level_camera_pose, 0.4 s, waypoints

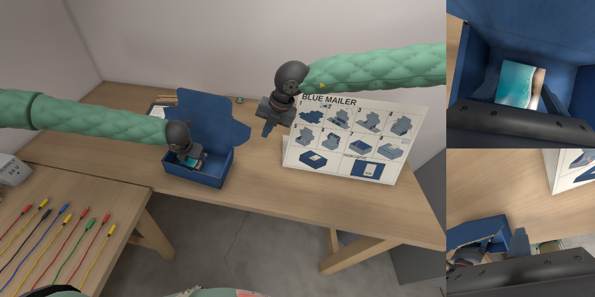R 144 461 478, -16 99 5, 92 17 -34, 0. L -121 614 494, 12 94 32, 94 0 -35, 85. Base. Head 2 48. Camera 656, 0 75 66, 100 0 0
R536615370484599505592517466000 L470654374512594532594500465085 B500500500 E500500

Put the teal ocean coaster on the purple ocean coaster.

L470654374512594532594500465100 E501500
